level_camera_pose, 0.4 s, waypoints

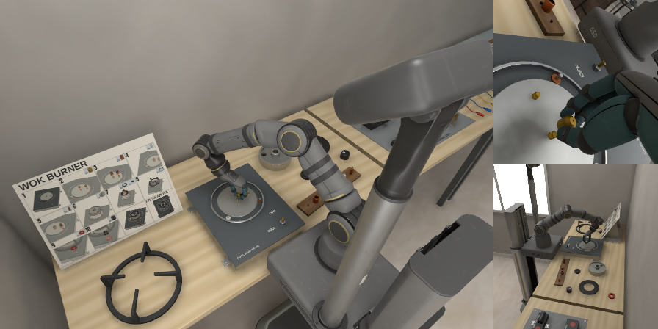R -36 856 709, 0 100 -1, 88 0 -47, 6, tips 13 31 104, 21 50 105, 6 48 105. Base. Camera 938, 0 71 71, 100 1 0
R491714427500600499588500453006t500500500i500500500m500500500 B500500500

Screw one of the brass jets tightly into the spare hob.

R490714427500600500589500454000t502513495i498491497m500494497
